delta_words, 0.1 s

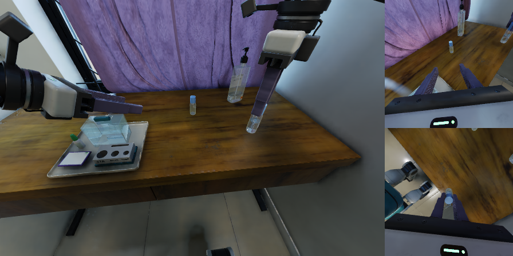R 177 187 287, 0 100 0, 63 -1 77, 24. L -181 193 313, 47 58 67, 82 0 -57, 69. Base. Head -6 42. Camera 380, 0 67 74, 100 0 0

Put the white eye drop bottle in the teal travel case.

R right 0 tipaway 0 close 24 L right 0 B501500502
